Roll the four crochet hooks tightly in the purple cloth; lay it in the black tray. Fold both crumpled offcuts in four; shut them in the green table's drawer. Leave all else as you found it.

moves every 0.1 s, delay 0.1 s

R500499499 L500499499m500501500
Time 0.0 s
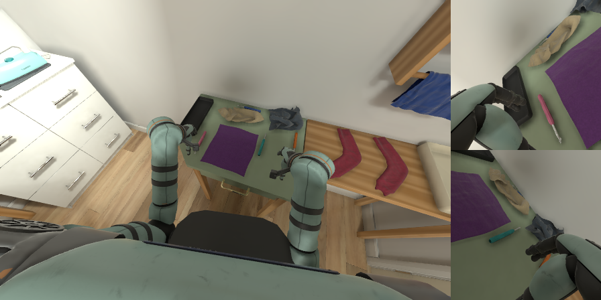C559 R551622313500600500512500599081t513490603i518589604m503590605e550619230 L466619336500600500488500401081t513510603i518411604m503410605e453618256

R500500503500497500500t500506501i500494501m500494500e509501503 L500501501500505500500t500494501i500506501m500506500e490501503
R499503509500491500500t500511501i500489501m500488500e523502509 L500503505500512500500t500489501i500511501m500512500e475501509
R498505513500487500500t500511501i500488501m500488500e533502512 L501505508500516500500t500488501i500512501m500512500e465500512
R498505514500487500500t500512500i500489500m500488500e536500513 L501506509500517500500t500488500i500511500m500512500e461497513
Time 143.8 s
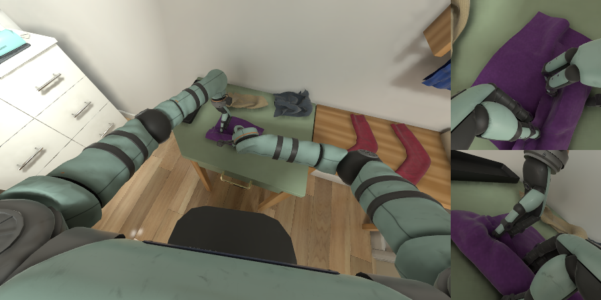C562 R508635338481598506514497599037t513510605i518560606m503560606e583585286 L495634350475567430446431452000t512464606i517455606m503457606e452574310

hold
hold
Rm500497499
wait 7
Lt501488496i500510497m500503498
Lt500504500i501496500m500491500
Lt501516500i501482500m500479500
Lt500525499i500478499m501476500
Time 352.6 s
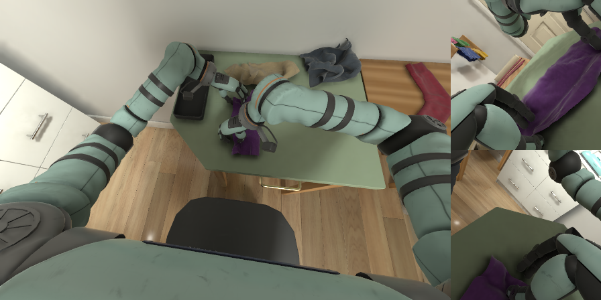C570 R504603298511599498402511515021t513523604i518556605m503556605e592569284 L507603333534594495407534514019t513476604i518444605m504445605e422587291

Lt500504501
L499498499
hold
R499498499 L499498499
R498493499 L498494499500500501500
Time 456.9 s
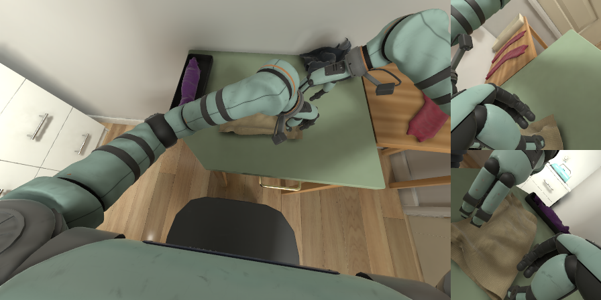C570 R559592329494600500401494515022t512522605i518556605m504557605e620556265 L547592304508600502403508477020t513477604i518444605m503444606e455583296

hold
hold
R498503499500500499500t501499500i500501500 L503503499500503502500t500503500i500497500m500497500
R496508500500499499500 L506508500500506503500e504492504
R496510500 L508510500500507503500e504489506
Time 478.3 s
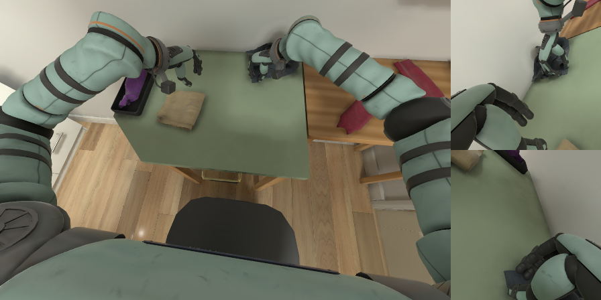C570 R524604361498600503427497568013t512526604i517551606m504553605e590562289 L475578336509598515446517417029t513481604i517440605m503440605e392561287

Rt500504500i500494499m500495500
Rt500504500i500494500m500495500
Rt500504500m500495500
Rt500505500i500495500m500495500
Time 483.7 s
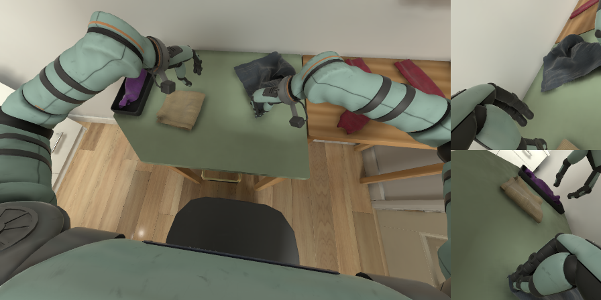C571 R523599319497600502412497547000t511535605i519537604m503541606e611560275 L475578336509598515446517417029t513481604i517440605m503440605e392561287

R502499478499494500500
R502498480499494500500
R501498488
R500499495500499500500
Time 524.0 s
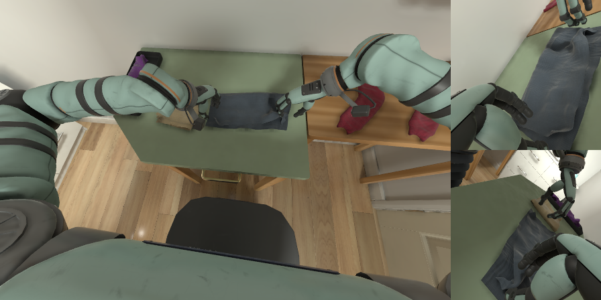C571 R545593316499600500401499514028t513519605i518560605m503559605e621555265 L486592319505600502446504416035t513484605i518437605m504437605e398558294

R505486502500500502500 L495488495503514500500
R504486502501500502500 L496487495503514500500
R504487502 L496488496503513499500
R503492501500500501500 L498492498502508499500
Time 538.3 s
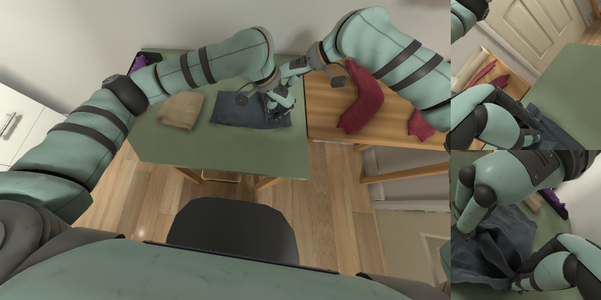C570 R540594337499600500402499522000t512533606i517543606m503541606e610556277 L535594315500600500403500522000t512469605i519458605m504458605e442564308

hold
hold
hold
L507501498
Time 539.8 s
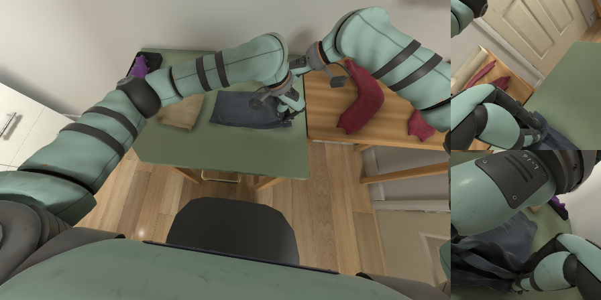C570 R540594337498600500402498522000t512533606i517543606m503541606e609557277 L542597314500600500403500522000t512469605i519458605m504458605e449565307

Lt501518500i501477501m500479501
Lt500520500i499480500m500483500
Li499486499m500487500
Lt500506500m500492500
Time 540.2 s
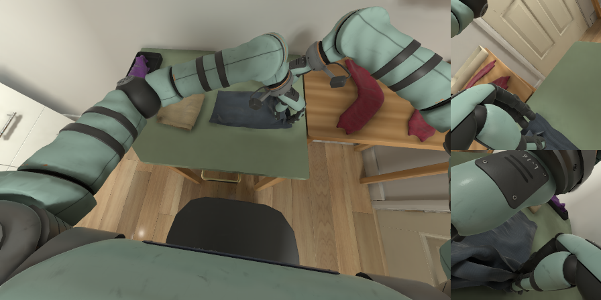C570 R540594337498600500402498522000t512533606i517543606m503541606e609557277 L542597314500600500403500522029t513482605i519440606m504441606e449565307

Lm500495500
hold
hold
hold
hold
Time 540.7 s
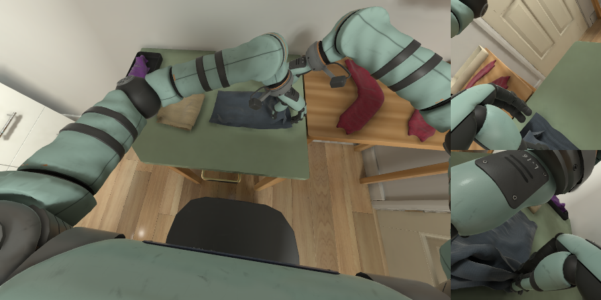C570 R540594337498600500402498522000t512533606i517543606m503541606e609557277 L542597314500600500403500522042t513488605i518434605m503433605e449565307

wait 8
L500498499
L503498500
L506499501
L507499501
L507499501
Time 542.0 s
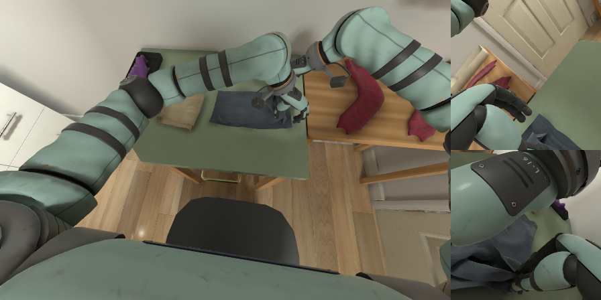C570 R540594337498600500402498522000t512533606i517543606m503541606e609557277 L544597314500600500403500522042t513488605i518434605m503433605e451564307

L504503501
L501507500
L499509499
L499509499
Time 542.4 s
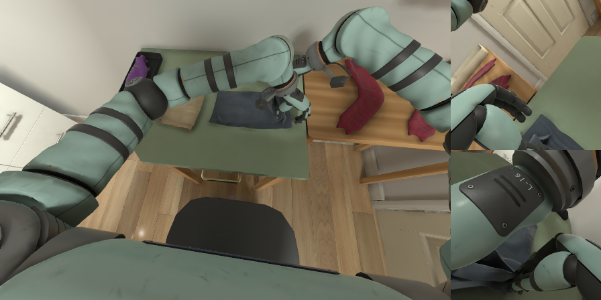C570 R540594337498600500402498522000t512533606i517543606m503541606e609557277 L546600315500600500403500522042t513488605i518434605m503433605e453565306

L499509500
L499508500
L499505499
hold
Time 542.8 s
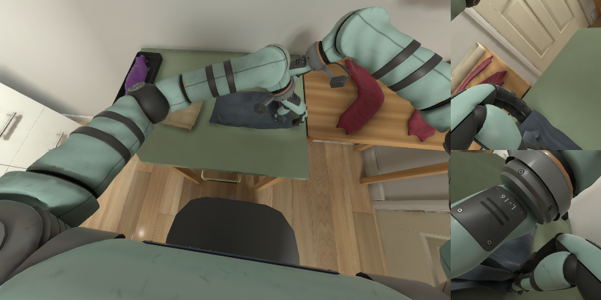C570 R540594337498600500402498522000t512533606i517543606m503541606e609557277 L546604315500600500403500522042t513488605i518434605m503433605e453568305

hold
hold
Lt500493500i500505500m500505500
L498500499
L497500499i500505500m500505500
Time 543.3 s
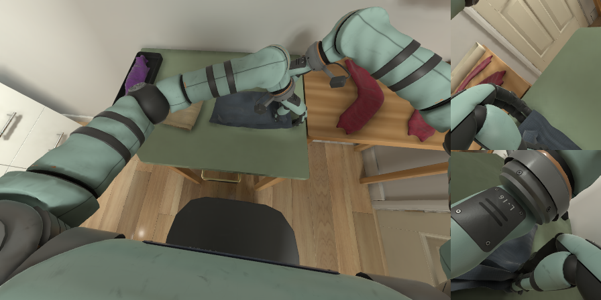C570 R540594337498600500402498522000t512533606i517543606m503541606e609557278 L546604315500600500403500522039t512487605i518436605m504436605e454568305

L497500499t501494500i500505500m500505500
Lt501494500i500505500m500505500
L498500499i500505500m500505500
L497500499t501494500i500505500m500505500
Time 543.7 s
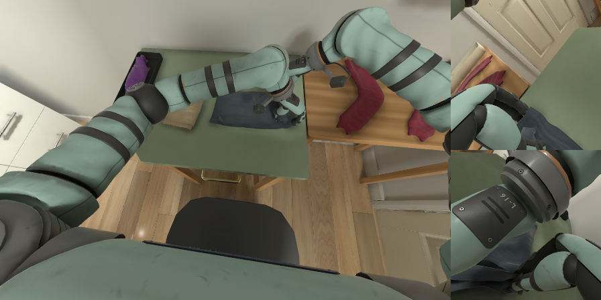C570 R540594337498600500402498522000t512533606i517543606m503541606e609557278 L545604315500600500403500522028t512482605i517442605m504442605e453568305

L497500499t501493499i500505500m500505500
L497500499t501493499i500505500m500505500
L497500499t501494500i500505500m500505500
Lt501495500i500505500m500505500
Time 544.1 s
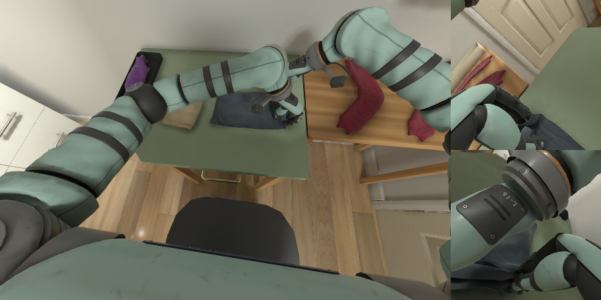C570 R540594337498600500402498522000t512533606i517543606m503541606e609557278 L544604315500600500403500522017t512477604i517448605m504448605e452568306

L498499499t501495500i500505500m500505500
L497500499t501494500i500506500m500506500
Lt501494500i500506500m500506500
Lt501494500i500506500m500506500
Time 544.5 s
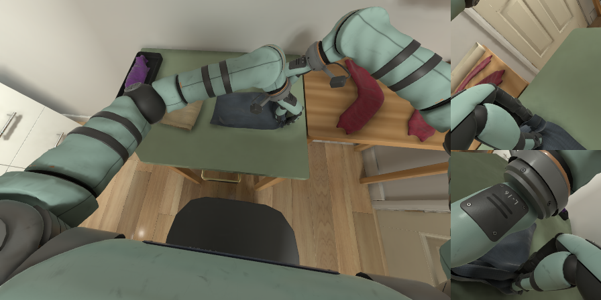C570 R540594337498600500402498522000t512533606i517543606m503541606e609557278 L543604315500600500403500522006t512473605i518454606m504454606e451568306

L499500499t501493499i500507498m500506499
L499500499t501496499i500505498
Lt501490497i500505498m500504498
Lt502485495i499506497m500505497
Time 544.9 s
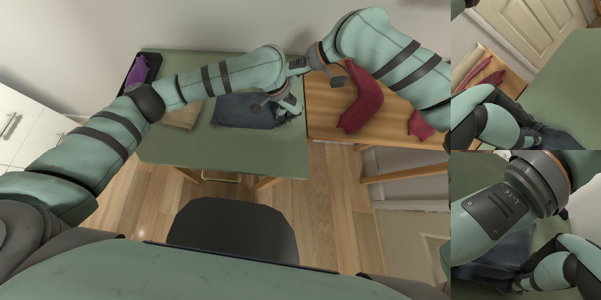C570 R540594337498600500402498522000t512533606i517543606m503541606e609557278 L543604315500600500403500522000t512472605i518460605m503458606e451568306

Lt502482494i499508497m501505497
hold
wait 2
L498497499
L497494498
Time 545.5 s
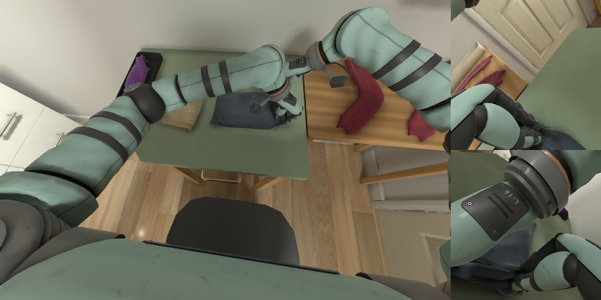C570 R540594337498600500402498522000t512533606i517543606m503541606e609557278 L543604315500600500403500522000t512471605i518460605m504458606e451568306

L497493499
L496491499
L491488498
L486485498
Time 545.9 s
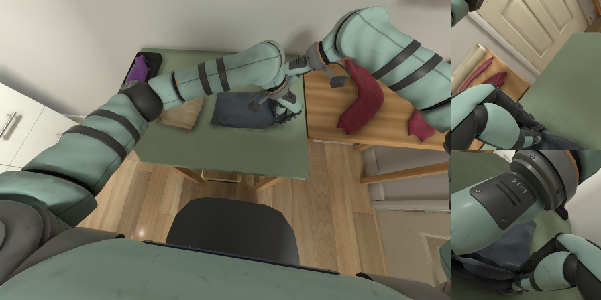C570 R540594337498600500402498522000t512533606i517543606m503541606e609557277 L542601315500600500403500522000t511470605i518460605m504458606e450567306

L484483498
L485484499
L491490499
hold
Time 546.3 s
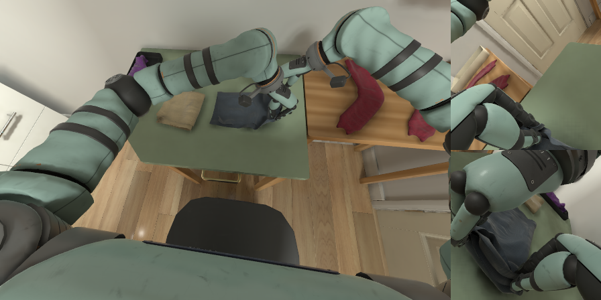C570 R540594337498600500402498522000t512533606i517543606m503541606e610557277 L536595315501600500402501522000t511470605i518460605m504458606e444564308

L499498499
hold
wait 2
R491489500 L491490500500499499500
R482479502500500499500 L482481501500497498500
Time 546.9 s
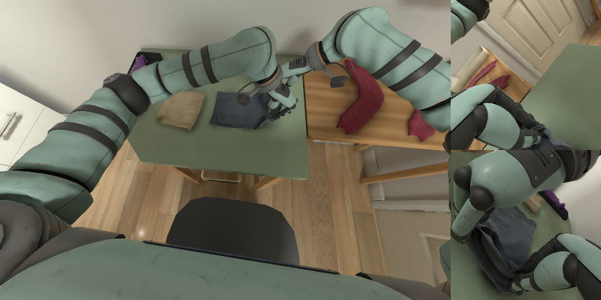C570 R540594337498600500402498522000t512533606i517543606m503541606e609557277 L536594315500600500403500522000t511470605i518460605m504458606e443563308

R478476503 L478477501499496497500
R478477502500500498500 L479478501499497496500
R479480502 L480482501499497496500
R480483502500499498500 L480486501499497496500
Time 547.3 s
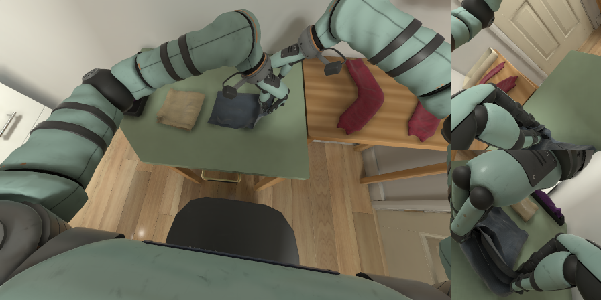C570 R532586338500600500402500522000t512533606i517543606m503541606e605551283 L528586315505600499402505518000t511470605i518460605m504458606e434560308

R480485502500499498500 L480488501499497496500
R480487502500499498500 L480490501499497496500
R480496502500499498500 L480498501499497496500
R480506502500499498500 L480506501499497496500
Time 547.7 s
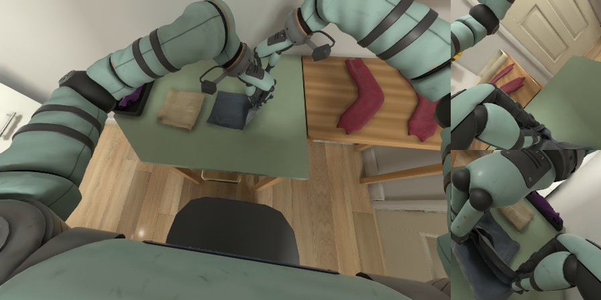C570 R523579339503600499402503521000t512533606i517543606m503541606e598547288 L519581316511599498401511513000t511470605i518460605m504458606e424560306

R480510502500499498500 L480509502500498497500e480516488
R480511502500499498500 L480509501500498497500
R482512502 L483511501500498498500
R484513501 L486513501500498500500
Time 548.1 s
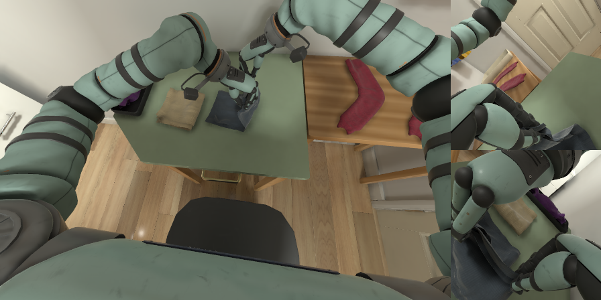C571 R515584340507600499402507519000t512533606i517543606m503541606e590548292 L511584317517599498402517509000t511470605i518460605m504458605e414565301

R486514500 L487513500
R487514500 L487513500500499500500
R487514501500500500500 L487513500500498500500
R487513501 L487512500
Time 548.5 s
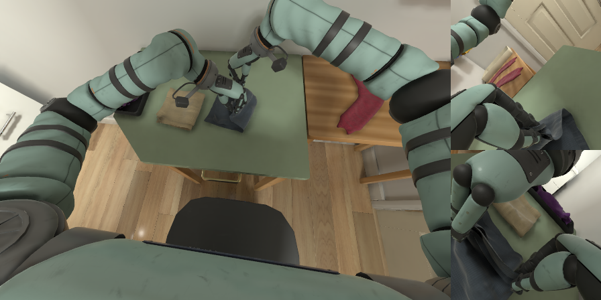C571 R508590341507600499402507519000t512533606i517543606m503541606e584552294 L505591318518598499402518507000t511470605i518460605m504458605e408569296

R488511500501500501500 L489510500500499502500
R491509500501500503500 L491509500500500504500
R492508500501500504500 L492508500500500505500
R493508500501500503500 L493506500501500505500
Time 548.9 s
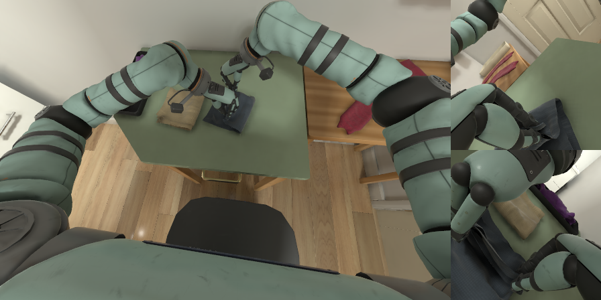C571 R503596341505600499402505519000t512533606i517543606m503541606e580556294 L500596318515599499401515505000t511470605i518460605m504458605e405570293

R496504499501500502500 L496503500
L499500499500500501500
hold
hold
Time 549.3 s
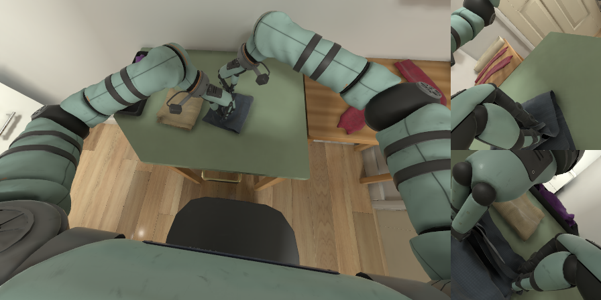C571 R501598342502600500402502519000t512533606i517543606m503541606e579558294 L497598318510599499401510505000t511470605i518460605m504458605e404570293

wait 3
R501498499
hold
hold
R499501500500502502500 L498501498501504503500
R497504501501504505500 L495504498501508506500
R496505501501504506500 L494505499501509507500
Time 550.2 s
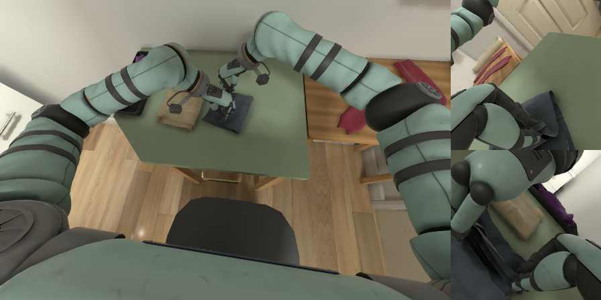C571 R500599342501600500402501520000t512533606i517543606m503541606e580559293 L497599318509600499401509508000t511470605i518460605m504458605e405569294

R496504500502504505500 L494504499501508506500
R498502499501503503500 L496502498500505504500
hold
hold
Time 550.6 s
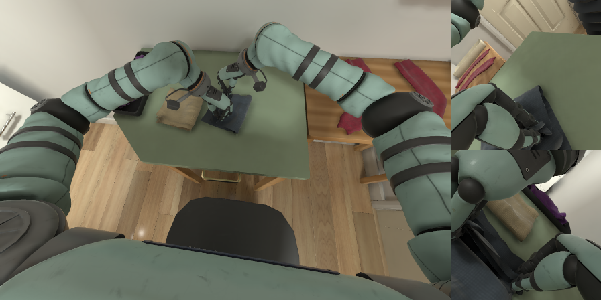C571 R498601342494600502403494525000t512533606i517543606m503541606e581562292 L494601318500600500402500519000t511470605i518460605m504458605e406567295

hold
Rt502518494i500490496m501497498 Lt503486496i499505498m499503498
Rt501505498i501502500m501505500 L500498499501501501500t502496498i500493501m499495499
R500499499501501501500t501491499i501512500m501515500 Lt502507499i500485501m499486500
Rt501488499i500513500m501513500 L501499499500501501500t502512499i500482501m500483500
Rt500485498i500517499m500514500 L501499499500501502500t501513500i499484499m500486500
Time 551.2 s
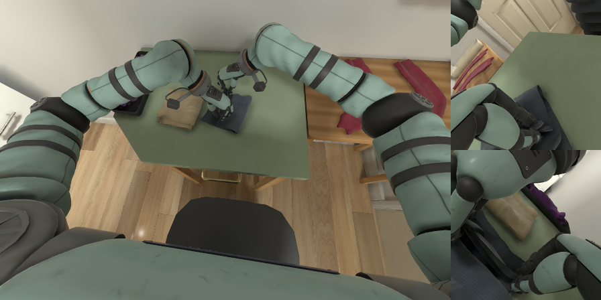C571 R498601343493600502404493526002t512532606i517545606m503547606e581563292 L494601318499600500402499520003t512469604i518455606m503453605e406567296

R500498499500501500500t500491499i500510499m500508500 Lt500507500i499491499m500493500
Rm500504500 L500498499501500501500m500498500
R500498498500501501500t500499500 L500498499501501501500
hold
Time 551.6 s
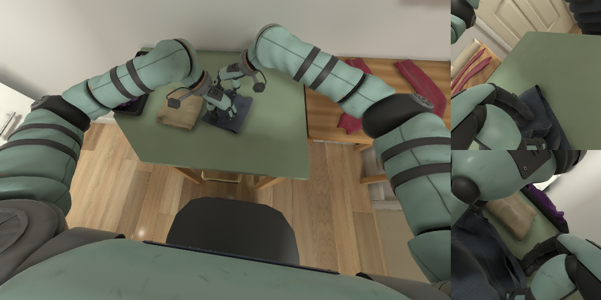C571 R498601343493600502404493527028t513519604i517560605m504560606e581563292 L494601318497600500402497521028t513481604i517440605m503440605e407566296

Ri500499500 L501498499500501501500
R501499499500501500500
L501498499500500501500
hold
